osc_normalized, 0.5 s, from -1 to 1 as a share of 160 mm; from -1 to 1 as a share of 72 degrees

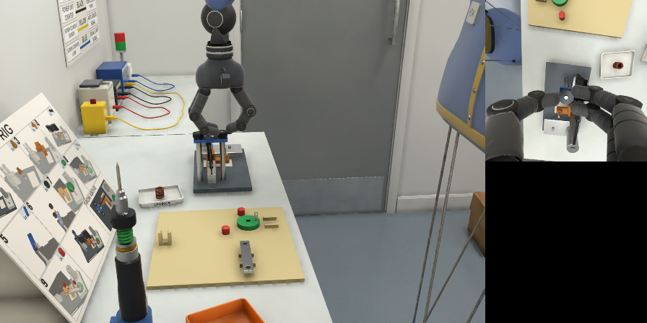R 670 -136 137, 0 1 -100, 99 13 0, 16, tips 0 -21 159, 15 17 161, -15 18 160. Camera 622 989 520, 0 -93 -38, -100 0 -1

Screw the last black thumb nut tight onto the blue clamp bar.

[0.002, -0.005, -0.001, 0.001, 0.001, 0.165, 0.70, 0.000, -0.004, 0.000, 0.000, 0.011, 0.001, 0.000, 0.010, 0.001]
